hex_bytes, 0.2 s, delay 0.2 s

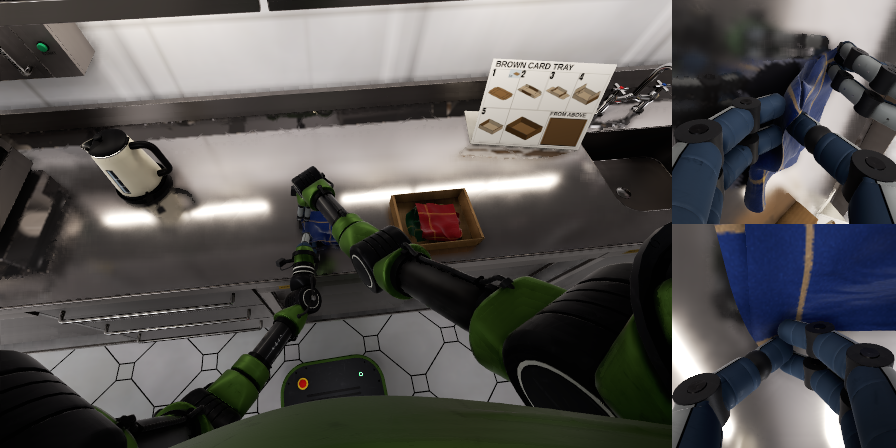R -113 898 529, -17 97 -16, 6 -15 -99, 0, tips 0 -3 144, 12 5 147, -12 2 146. L -83 883 420, 5 65 76, -12 -75 65, 0, tips 0 10 147, 12 -7 149, -12 -7 148. Base. Camera 917, 0 88 48, 100 0 0

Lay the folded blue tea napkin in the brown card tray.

7F980C7BA81F8037FBFFF800800800800800800800800800800800800800800800FFF800800800800800800800800800800800800
